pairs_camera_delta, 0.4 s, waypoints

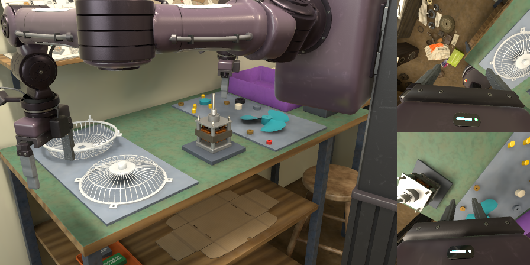R 90 -138 1379, -3 91 41, 15 -40 91, 39. L -298 72 813, 1 91 41, 28 -40 87, 110. Base. Camera 589, -1 -91 -41

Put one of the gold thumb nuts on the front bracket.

R: position x=+9 y=+68 z=+88 rotation rx=+0.0 ry=+2.2 rz=-1.7 | L: position x=+0 y=+0 z=+0 | base forward=+0 left=+0 turn_left=+0.0
